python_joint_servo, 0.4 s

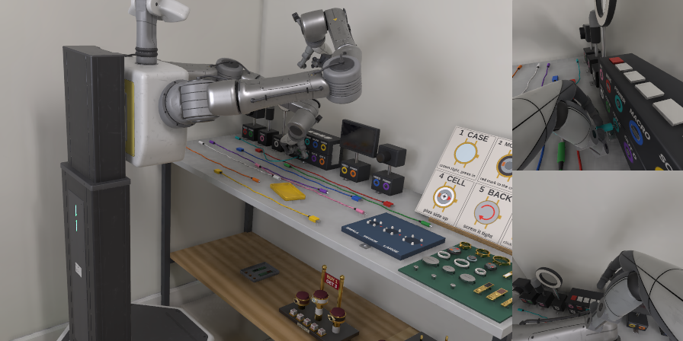R joints 88 63 -51 96 -95 68 -107, 643 -79 390, 4 58 -81, 100 -7 0, 14, tips 16 30 122, 18 72 123, 7 47 80, -11 44 71. L joints 91 12 -93 58 -119 98 -12, 718 2 31, 51 1 -86, 3 -100 0, 1, tips 17 -34 122, 21 -55 124, 7 -49 67, -11 -47 59. Torso joints 637. Base. Camera -730 -1476 655, 61 73 -32, 78 -62 6
right.servo_j([1.533, 1.097, -0.887, 1.678, -1.651, 1.181, -1.866])
right.gripper.move(0.014)
right.move_thumb(0.016, 0.030, 0.122)
right.move_index(0.018, 0.072, 0.123)
right.move_middle(0.007, 0.047, 0.080)
right.move_ring(-0.011, 0.044, 0.071)
left.servo_j([1.592, 0.216, -1.623, 1.019, -2.081, 1.702, -0.214])
left.gripper.move(0.001)
left.move_thumb(0.017, -0.034, 0.122)
left.move_index(0.021, -0.055, 0.124)
left.move_middle(0.007, -0.049, 0.067)
left.move_ring(-0.011, -0.047, 0.059)
torso.move(0.637)
base.move(0.000, 0.000, 0.000)

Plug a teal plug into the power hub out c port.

right.servo_j([1.532, 1.096, -0.888, 1.674, -1.650, 1.180, -1.869])
right.move_thumb(0.017, 0.029, 0.122)
left.servo_j([1.590, 0.206, -1.623, 0.980, -2.085, 1.687, -0.241])
left.gripper.move(0.000)
left.move_thumb(0.016, -0.058, 0.112)
left.move_index(0.025, -0.032, 0.106)
